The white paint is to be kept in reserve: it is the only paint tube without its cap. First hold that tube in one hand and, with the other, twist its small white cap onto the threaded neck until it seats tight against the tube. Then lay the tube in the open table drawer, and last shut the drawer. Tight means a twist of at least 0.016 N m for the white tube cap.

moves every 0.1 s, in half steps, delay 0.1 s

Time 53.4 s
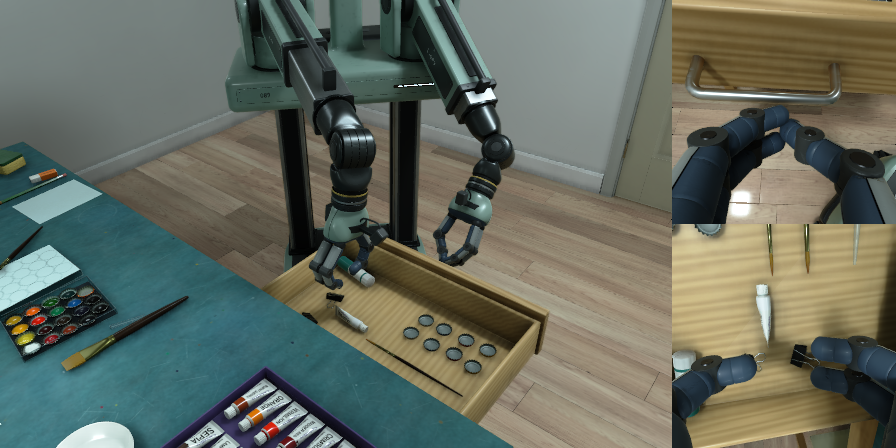C534 R490649436491598484434482427036t500473629i512526631m488526631e488583472 L543672470452571448426500567000t500504644i512497646m488496645e564615521

R448384496456494484500 L462498458t500483490i500514493m500513494
R432398494457494486500 L447500442t500490495i500508496m500507497
R422424490464494487500 L434500428t500497498i500502499m500502499
R421450489472496490500 L427500423t500502501i500498501m500498501
R434474489480498494500 L426500419t500502500
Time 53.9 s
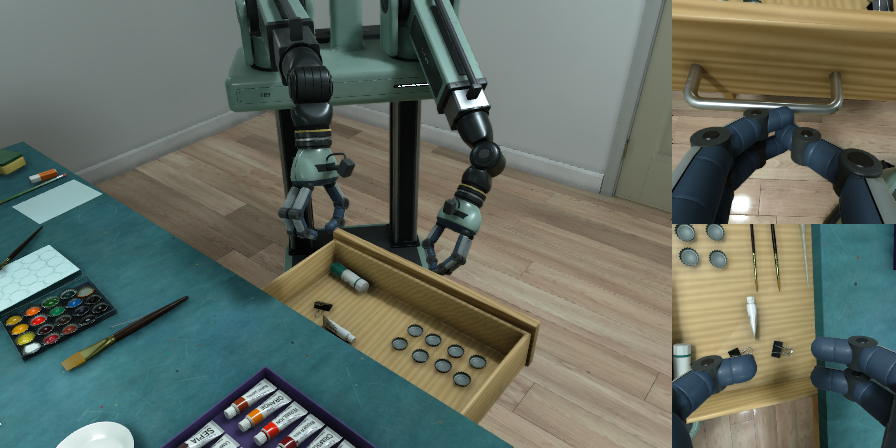C534 R478627435502590457435469431036t500473629i512526631m488526631e471571486 L533672460452571448426500568000t500503644i512499645m488497645e557616511

R453488492488498497500 L426500419i500498501
R474494496 L427500416m500499500
R487498499497500499500 L427500416i500498501
L427500416
L426500419
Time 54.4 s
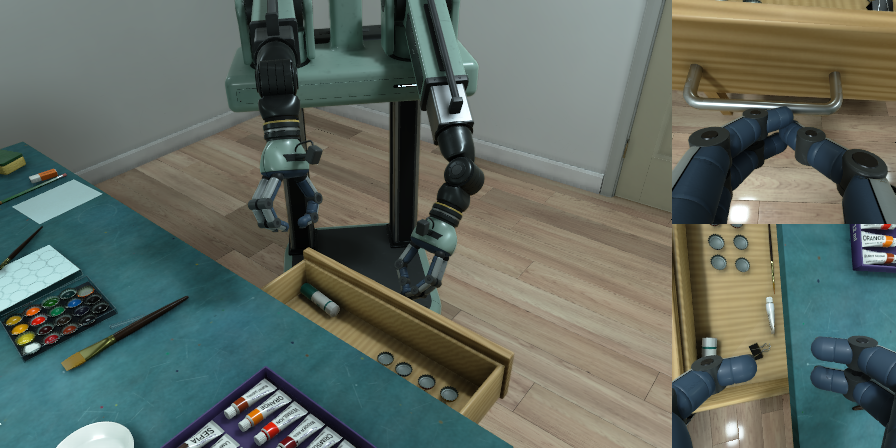C534 R471625434505587450434465433036t500473629i512526631m488526631e465571489 L518672444452571448426500568000t500505644i512499645m488496646e545617496

L426500419
L426500419t500500499i500497502m500501500
L427502418
L427502418
L428502420
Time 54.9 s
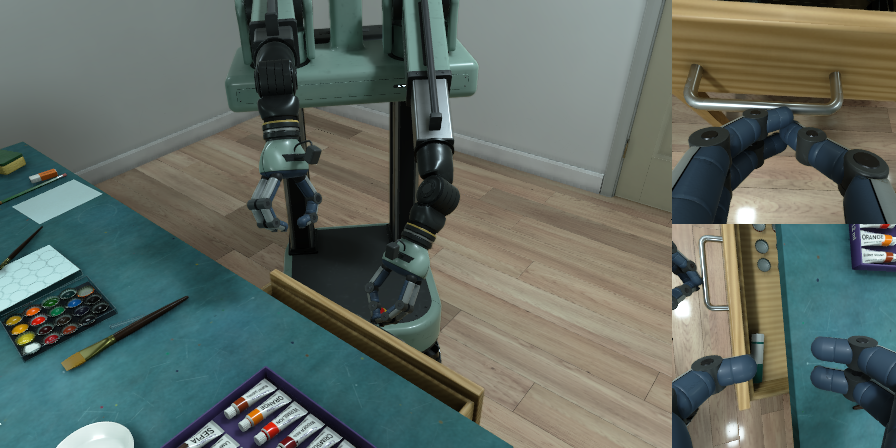C534 R471625434505587450434465433036t500473629i512526631m488526631e465571489 L503672427452571448426500567000t500506643i512499645m488496646e533618480

L429500422t500500501
L436500428t500500501i500496502
L441502434t500500499
L453502446t500500499
L462502458
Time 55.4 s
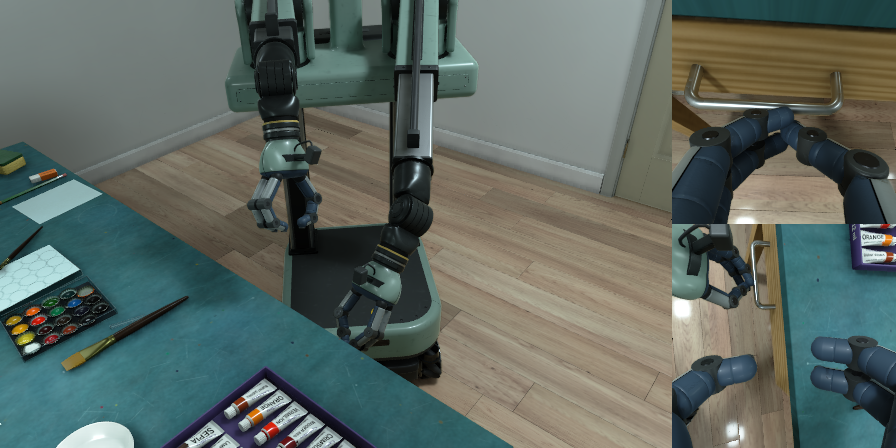C534 R471625434505587450434465433036t500473629i512526631m488526631e465571489 L490672412452571448426500567000t500506644i512499645m488496646e522619466

L474502470
L482500479
L486502487i500494503
R499500498
Lt500489495i500502500m500508496
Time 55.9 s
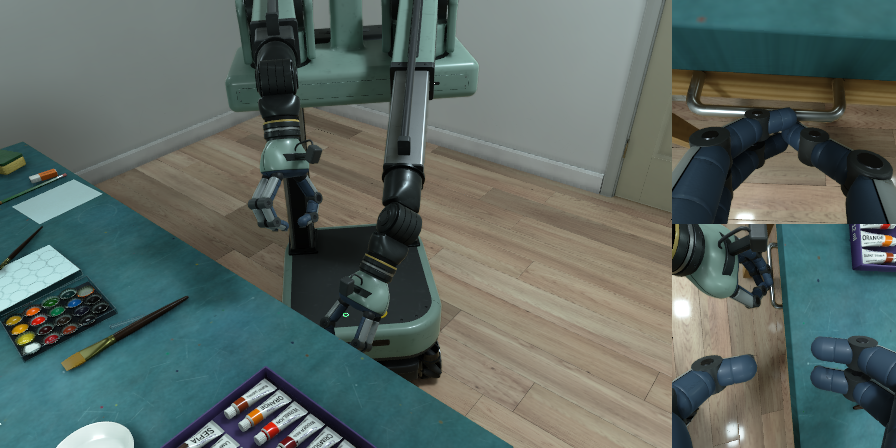C534 R471625434505587450434465433036t500473629i512526631m488526631e465571489 L486672408452571448426500567000t500507643i512501642m488496646e519619462

L490504491t500478487i500511495m500517491
Lt500472482i500517491m500521487
Lm500519489
Lt500476484
R499500498 Lt500477485i500517492
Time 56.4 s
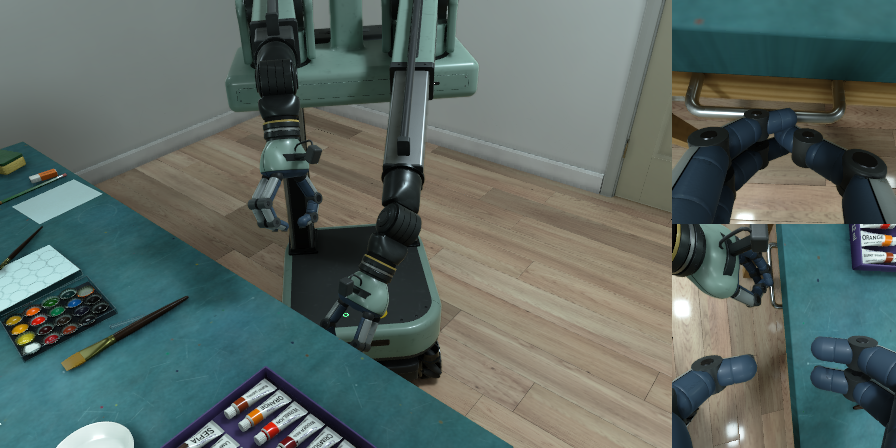C534 R471625434505587450434465433036t500473629i512526631m488526631e465571489 L486672408452571448426500567000t500501641i512501642m488500644e519619462

R498502496
hold
Lt500477485m500517490
Li500517492
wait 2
L497504499t500481488i500513494m500513492
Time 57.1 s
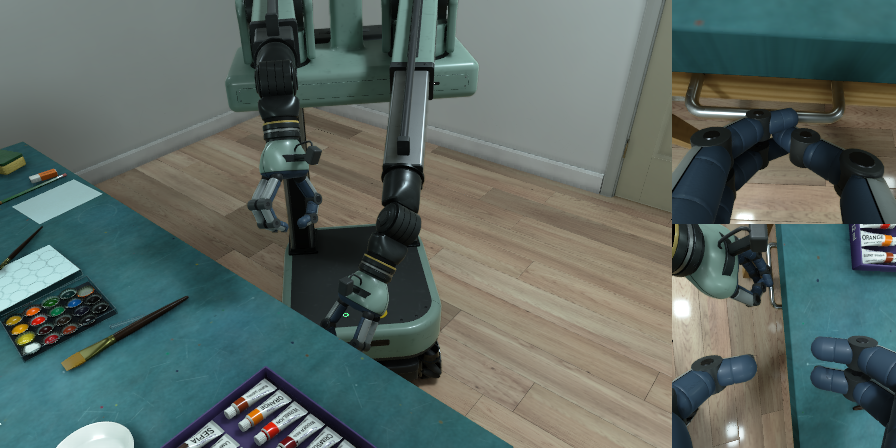C534 R471625433505587450434465433036t500473629i512526631m488526631e465571488 L486672408452571448426500567000t500500641i512502642m488500644e519619462

L506502508t500499498i500496501m500497499
L522498525t500521503i500477504m500481502
L541488545t500524504i500471504m500475502
R500498500 L557468560t500526505m500476503
L559452566t500515502i500485501
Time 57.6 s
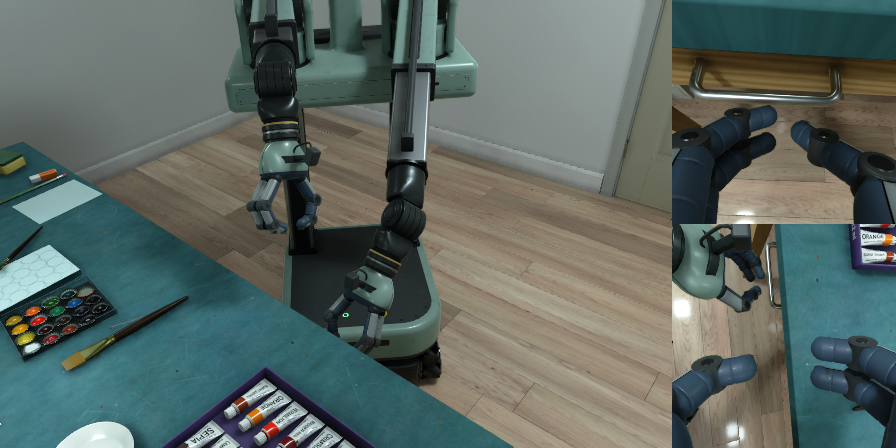C534 R470625433505587450434465433036t500473629i512526631m488526631e465571488 L491670413452571448426500567026t500521645i512478646m488478646e523617468

L554446559
L543448549
L530458535
L520470520
L509482511
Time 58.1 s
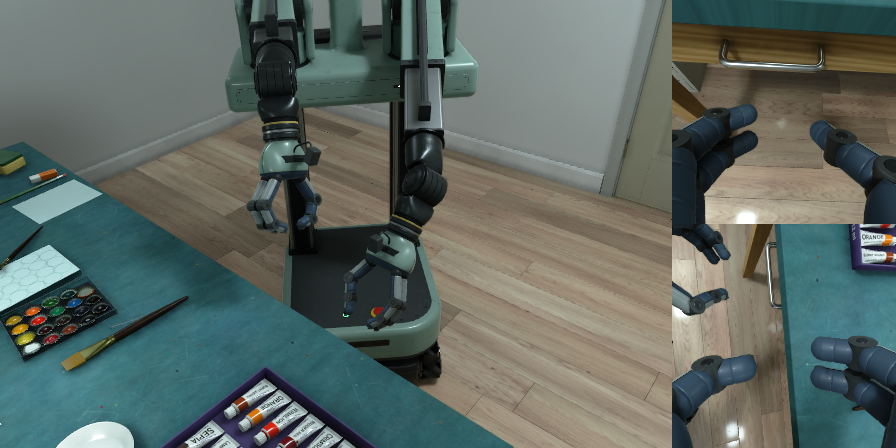C534 R470625433505587450434465433036t500473629i512526631m488526631e465571488 L499661423452571448426500567039t500529646i512472646m488472647e531609478

hold
hold
hold
hold
hold
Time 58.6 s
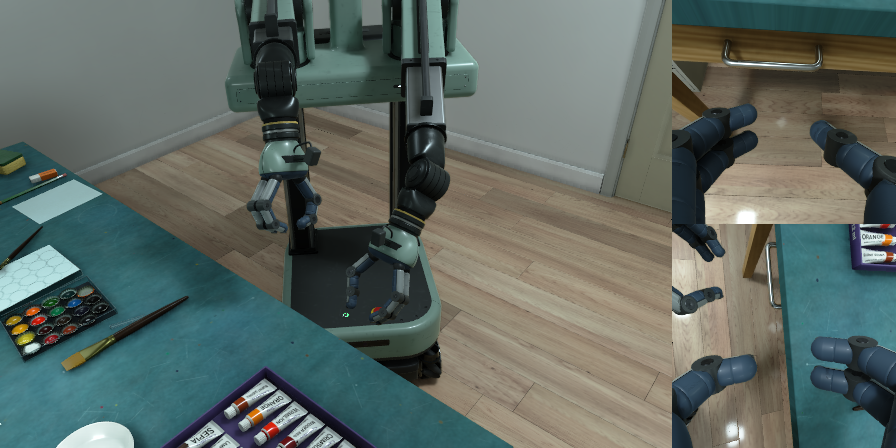C534 R470625433505587450434465433036t500473629i512526631m488526631e465571488 L500660423452571448426500567040t500529646i512472646m488472647e531608479

hold
hold
hold
hold
hold
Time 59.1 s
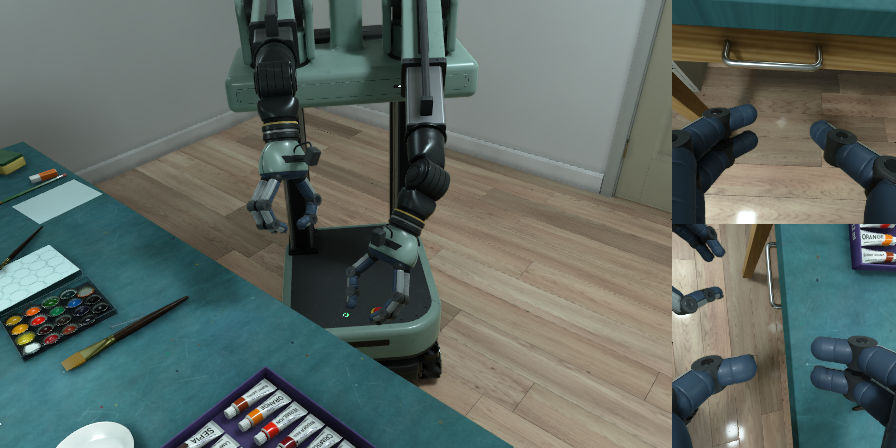C534 R470625433505587450434465433036t500473629i512526631m488526631e465571488 L500660423452571448426500567040t500529646i512472646m488472647e531608479

done
